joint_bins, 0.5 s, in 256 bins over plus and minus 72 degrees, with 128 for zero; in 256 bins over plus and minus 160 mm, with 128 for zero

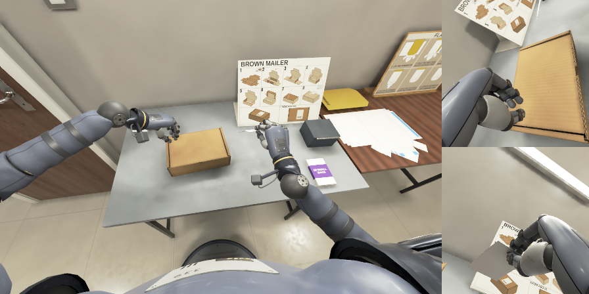R joints -11 36 -23 131 128 33 -98, 497 -181 193, 84 17 -52, 54 -4 84, 0, tips 16 41 123, 21 51 125, 5 52 125, -12 46 120, -28 49 109. L joints 60 50 -69 103 75 -51 -6, 541 137 133, 4 -6 -100, -58 81 -7, 8, tips 15 -36 124, 21 -58 125, 4 -59 125, -12 -59 122, -28 -61 109. Torso joints 726. Base. Head -6 54. Camera 123 -8 628, 59 -6 -81, -11 -99 0

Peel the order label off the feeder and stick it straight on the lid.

143 96 103 115 114 137 111 0 128 128 128 128 128 128 128 128 128 128 128 128 128 128 128 128 128 128 128 128 128 128 20 128 128 128 128 128 128 128 128 128 128 128 128 128 128 128 128 128 128 128 128 128
